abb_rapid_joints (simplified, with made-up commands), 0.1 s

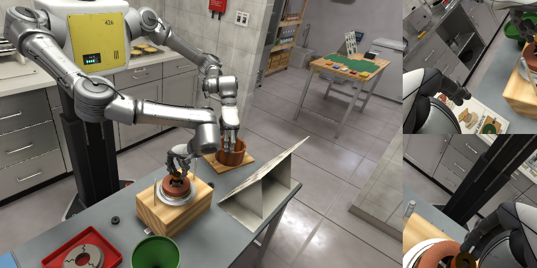R joints 74 13 -75 57 108 -100 -123, 600 0 216, 0 0 -100, -100 -1 0, 29, tips 15 27 134, 26 72 136, 7 72 136, -11 43 71. L joints 29 53 -38 116 49 -63 20, 618 239 264, 0 -1 -100, -82 57 0, 104, tips 9 10 133, 26 -113 135, 7 -113 135, -11 -43 72. Torso joints 889. Base. Camera 1096 -488 865, -53 64 -56, 72 68 10
T_ROB_R: MoveAbsJ [74.2,12.9,-75.3,56.7,107.8,-99.8,-123.4], v10, fine, tool0;
T_ROB_R: g_MoveTo 29.0;
T_ROB_R: Set_thumb [14.7,26.9,134.0];
T_ROB_R: Set_index [26.3,72.1,136.0];
T_ROB_R: Set_middle [6.8,72.2,135.5];
T_ROB_R: Set_ring [-10.8,43.4,71.3];
T_ROB_L: MoveAbsJ [29.5,52.9,-38.2,115.6,48.5,-62.8,19.6], v10, fine, tool0;
T_ROB_L: g_MoveTo 103.7;
T_ROB_L: Set_thumb [8.8,10.1,133.0];
T_ROB_L: Set_index [25.7,-112.8,134.7];
T_ROB_L: Set_middle [7.0,-113.1,135.4];
T_ROB_L: Set_ring [-11.2,-43.4,71.8];
Set_torso [889.1];
Set_base [0.0,0.0,0.0];

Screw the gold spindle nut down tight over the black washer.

T_ROB_R: MoveAbsJ [74.1,13.0,-75.1,56.5,108.1,-99.5,-122.4], v10, fine, tool0;
T_ROB_R: g_MoveTo 14.3;
T_ROB_R: Set_thumb [15.2,31.8,133.0];
T_ROB_R: Set_index [25.2,68.2,134.5];
T_ROB_R: Set_middle [6.8,69.6,135.3];
T_ROB_R: Set_ring [-10.8,43.4,71.4];
T_ROB_L: MoveAbsJ [29.5,52.9,-38.2,115.5,48.6,-62.8,19.6], v10, fine, tool0;
T_ROB_L: Set_thumb [8.3,10.8,133.0];
T_ROB_L: Set_index [25.5,-113.2,134.8];
T_ROB_L: Set_middle [7.0,-113.0,135.4];
T_ROB_L: Set_ring [-11.2,-43.4,71.7];
Set_base [-0.1,0.0,0.0];
